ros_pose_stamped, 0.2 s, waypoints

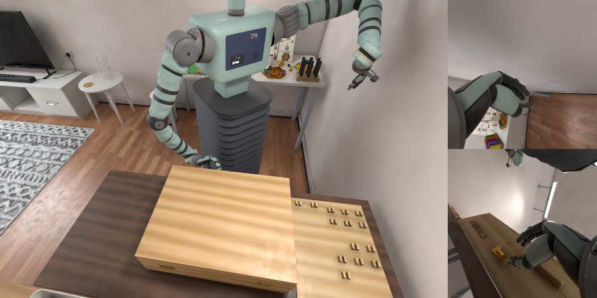R 235 -244 59, 98 -1 -20, 19 37 91, 30, tips 13 18 105, 20 60 106, 5 61 105. L 333 404 343, -25 -3 -97, 13 -99 0, 15, tips 13 -25 104, 20 -53 105, 5 -53 105. Base. Camera 766 -515 818, -60 35 -71, 52 86 -1
right_pose: {position: {x: 0.2346, y: -0.2436, z: 0.0593}, orientation: {x: 0.440, y: 0.639, z: 0.351, w: 0.524}}
right_gripper: {position: 0.0302}
right_thumb: {thumb_x: 0.0125, thumb_y: 0.0175, thumb_z: 0.1046}
right_index: {index_x: 0.0195, index_y: 0.0599, index_z: 0.1057}
right_middle: {middle_x: 0.0053, middle_y: 0.0608, middle_z: 0.1051}
left_pose: {position: {x: 0.3328, y: 0.4039, z: 0.3434}, orientation: {x: 0.990, y: 0.064, z: -0.128, w: 0.008}}
left_gripper: {position: 0.0150}
left_thumb: {thumb_x: 0.0126, thumb_y: -0.0254, thumb_z: 0.1045}
left_index: {index_x: 0.0200, index_y: -0.0531, index_z: 0.1053}
left_middle: {middle_x: 0.0052, middle_y: -0.0531, middle_z: 0.1054}
base: {forward: 0.0000, left: 0.0000, turn_left: 0.000}

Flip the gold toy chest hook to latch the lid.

right_pose: {position: {x: 0.2473, y: -0.2278, z: 0.0531}, orientation: {x: 0.407, y: 0.657, z: 0.293, w: 0.562}}
right_thumb: {thumb_x: 0.0121, thumb_y: 0.0177, thumb_z: 0.1047}
right_index: {index_x: 0.0195, index_y: 0.0601, index_z: 0.1058}
right_middle: {middle_x: 0.0053, middle_y: 0.0613, middle_z: 0.1054}
left_gripper: {position: 0.0151}
left_thumb: {thumb_x: 0.0126, thumb_y: -0.0255, thumb_z: 0.1045}
left_index: {index_x: 0.0198, index_y: -0.0536, index_z: 0.1057}
left_middle: {middle_x: 0.0052, middle_y: -0.0536, middle_z: 0.1053}
